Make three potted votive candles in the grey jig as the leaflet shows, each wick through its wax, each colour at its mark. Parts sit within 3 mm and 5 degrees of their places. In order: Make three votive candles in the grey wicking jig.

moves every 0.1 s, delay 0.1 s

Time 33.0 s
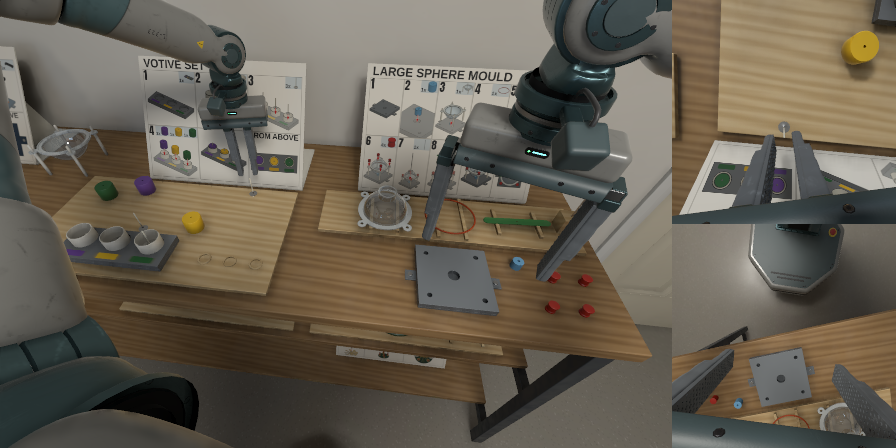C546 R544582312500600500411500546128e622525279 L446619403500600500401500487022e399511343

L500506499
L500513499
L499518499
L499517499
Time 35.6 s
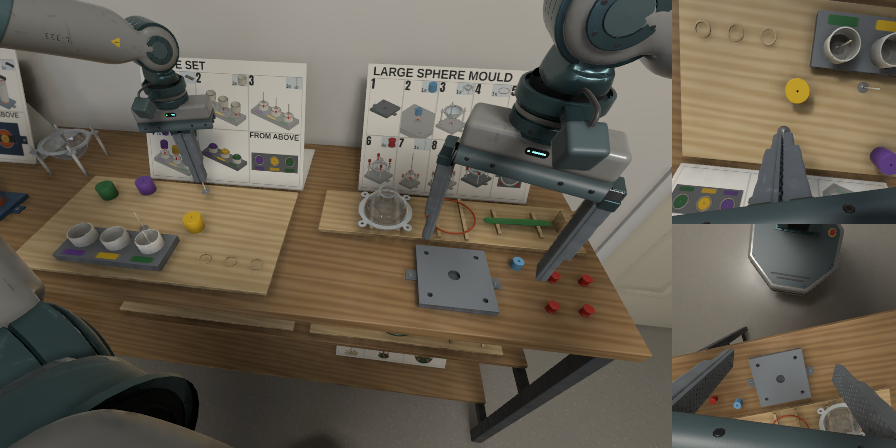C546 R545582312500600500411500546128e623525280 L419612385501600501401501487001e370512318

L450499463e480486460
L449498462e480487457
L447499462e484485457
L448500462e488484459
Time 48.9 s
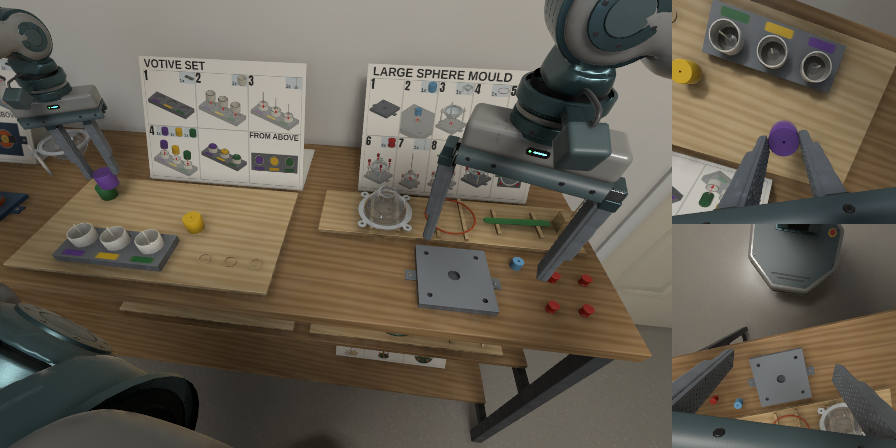C546 R545582312500600500411500547128e623525280 L371608383499600501406500466039e357517301

L483499444499498500500
L484500446499497500500
L488503457499497499500
L491505469
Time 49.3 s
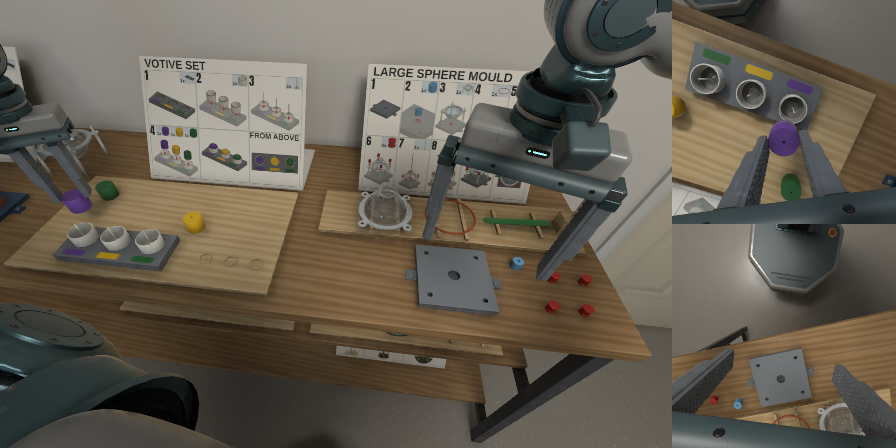C546 R545582312500600500411500546128e623525280 L365608365500600501407500463039e355508286

L495504482499499500500
hold
hold
hold
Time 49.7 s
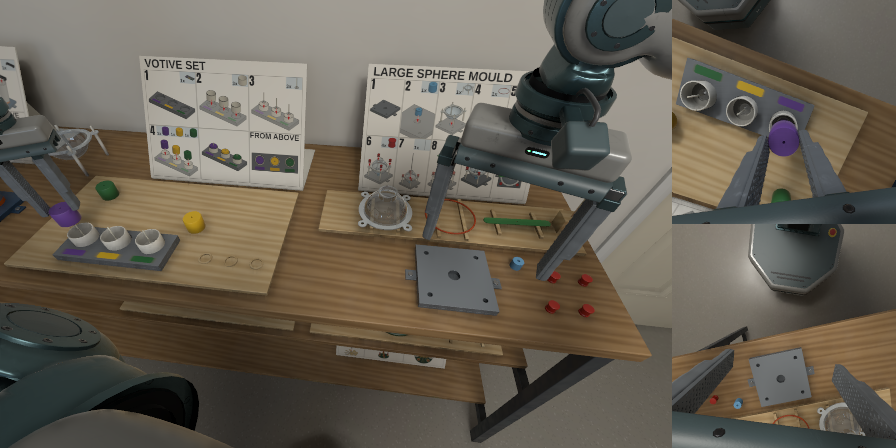C546 R545582312500600500411500546128e623525280 L364610361500600500407500462039e355507283

hold
L501506499
L500513499
L501521499
L500524500
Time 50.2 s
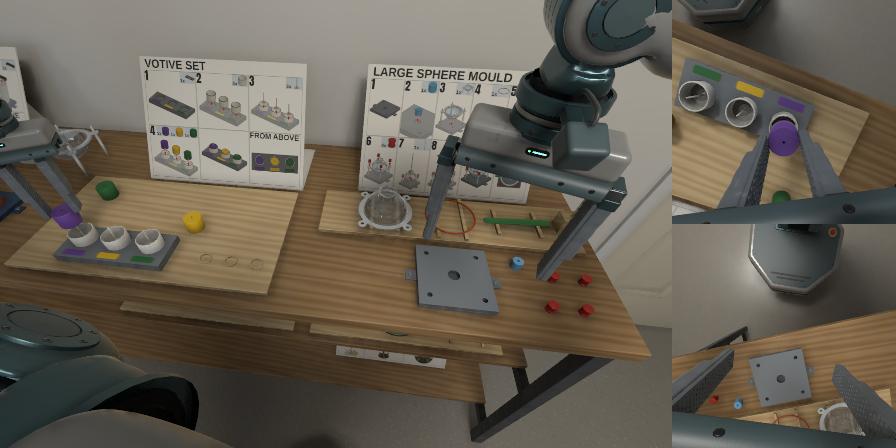C546 R545582312500600500411500547128e623525280 L364613361500600500407500462039e355508285

L501525499
L500524499
L500517498
L500511498
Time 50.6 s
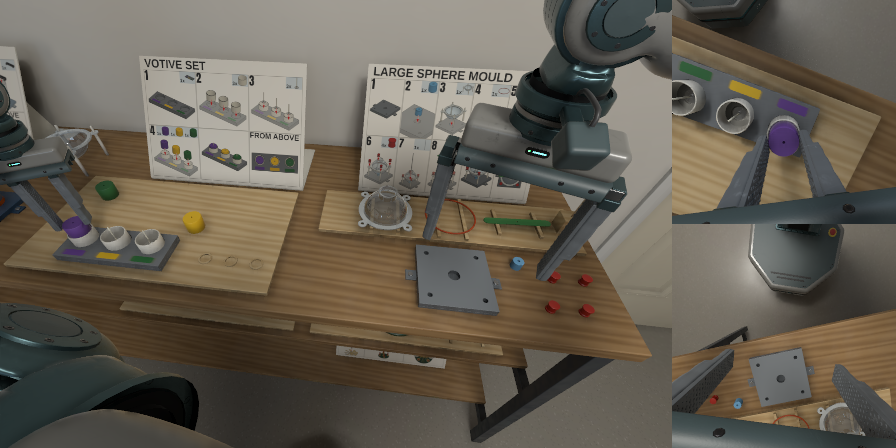C546 R545582312500600500411500546128e623525280 L364622361500600500407500462039e354512288

L501505498
L501502499500500500516
hold
L500499499
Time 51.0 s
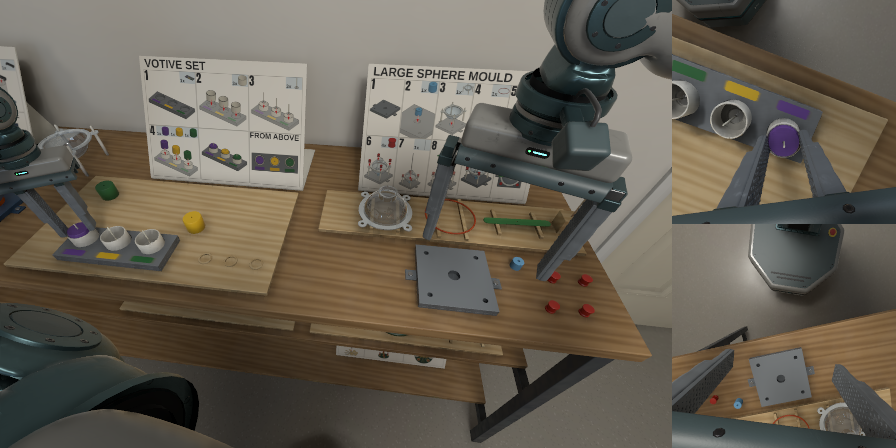C546 R545582312500600500411500546128e623525280 L364624361500600500407500462055e354513288

hold
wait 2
L500492500
L499486504
L497482517501499500500
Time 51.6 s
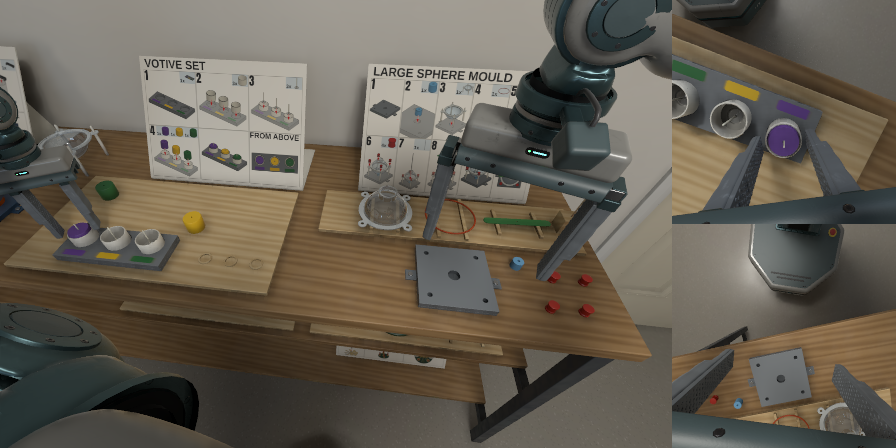C546 R545582312500600500411500547128e623525280 L364623361500600500407500462055e354512288

L494484530500498500500
L491489543500497500500
L489494551500497500500
L489497555501497500500
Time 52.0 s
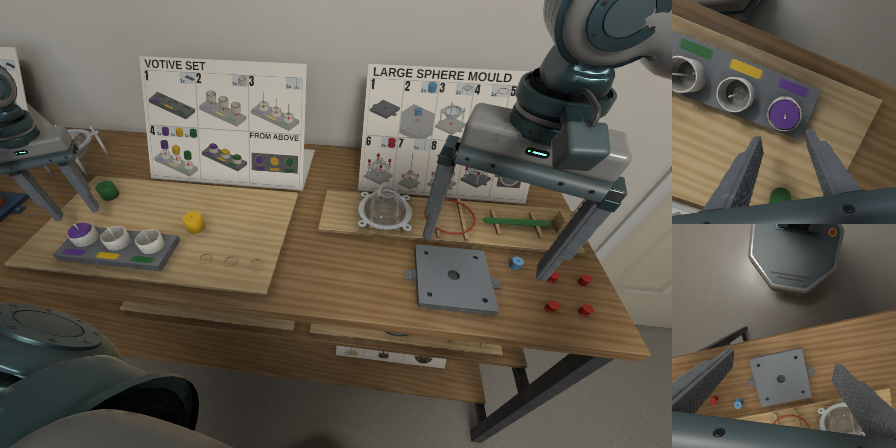C546 R545582312500600500411500546128e622525280 L361618373500600500408500460055e354519296

L490498555501497500500
L490499550501497501500
L491501544
L492504533501497501500
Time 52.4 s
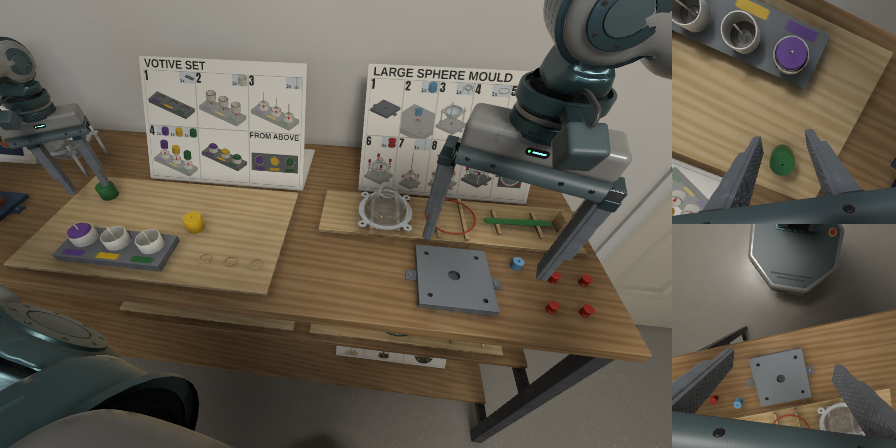C546 R545582312500600500411500546128e623525279 L357618392500600500410500457055e355538309

L494506523
L496505512501497501500
hold
hold
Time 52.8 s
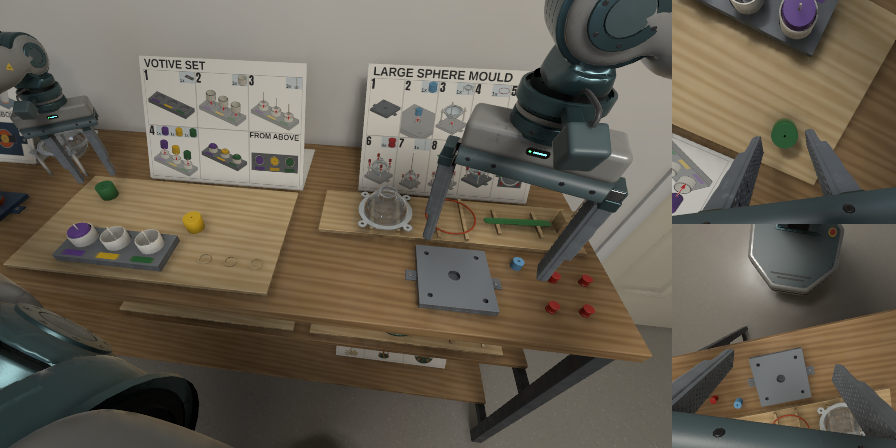C546 R545582312500600500411500547128e623525279 L355620400501600500411501454055e357555315

hold
hold
hold
hold
